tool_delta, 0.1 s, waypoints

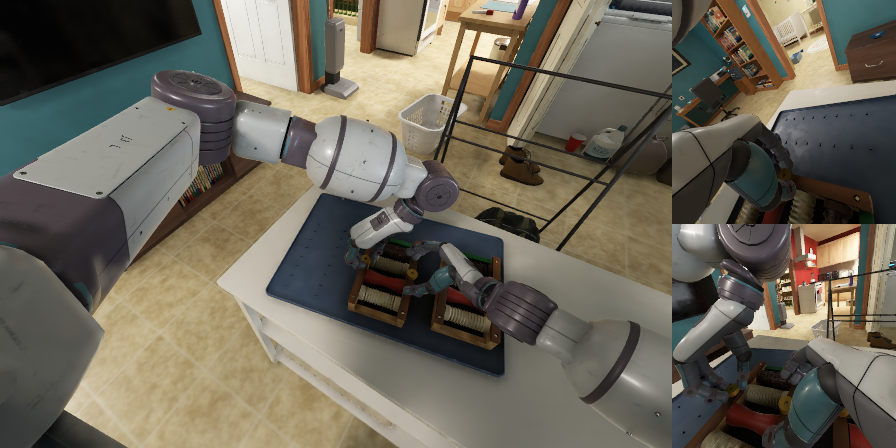R 189 615 375, -64 74 23, 25 -8 96, 81, tips 24 8 154, 33 110 155, 10 110 154. L 78 613 416, 0 100 -1, 94 0 34, 15, tips 23 -41 153, 34 -76 154, 9 -75 154. Camera 1473, 0 76 65, 100 0 0

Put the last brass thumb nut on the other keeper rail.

R496500503499498500501t497500500i500500500m499499500 L502500493494502468504t500502500i500497500m500497500
